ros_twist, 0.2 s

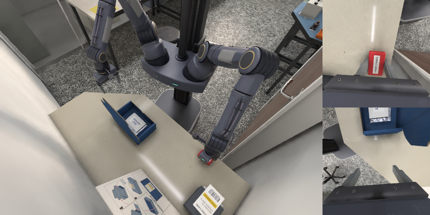R 418 -235 147, 0 0 -100, 97 -26 0, 96. L 479 397 14, 0 0 -100, -97 25 0, 44. Base. Camera 767 327 839, -45 -29 -85, -51 86 -3

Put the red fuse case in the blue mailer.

right_twist: {linear: {x: 0.000, y: 0.000, z: 0.000}, angular: {x: 0.00, y: 0.00, z: 0.00}}
right_gripper: {position: 0.096}
left_twist: {linear: {x: 0.000, y: 0.002, z: 0.027}, angular: {x: 0.00, y: 0.00, z: 0.00}}
left_gripper: {position: 0.040}
cmd_vel: {linear: {x: 0.000, y: 0.000}, angular: {z: 0.00}}
